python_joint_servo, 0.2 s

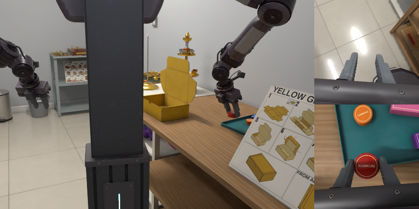R joints -46 58 6 101 -28 -49 134, 259 -528 77, 13 -41 -91, -96 -29 0, 44. L joints 1 74 -60 116 -1 -32 69, 363 268 115, 51 -13 -85, -26 -97 0, 32. Torso joints 926. Base. Camera -820 46 456, 94 -21 -28, -21 -98 2
right.servo_j([-0.803, 1.009, 0.104, 1.756, -0.493, -0.848, 2.347])
right.gripper.move(0.044)
left.servo_j([0.021, 1.290, -1.041, 2.018, -0.010, -0.555, 1.207])
left.gripper.move(0.032)
torso.move(0.926)
base.move(0.000, 0.000, 0.000)

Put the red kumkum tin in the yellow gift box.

right.servo_j([-0.834, 0.977, 0.141, 1.909, -0.573, -0.977, 2.423])
right.gripper.move(0.040)
left.servo_j([0.022, 1.290, -1.040, 2.018, -0.013, -0.555, 1.208])
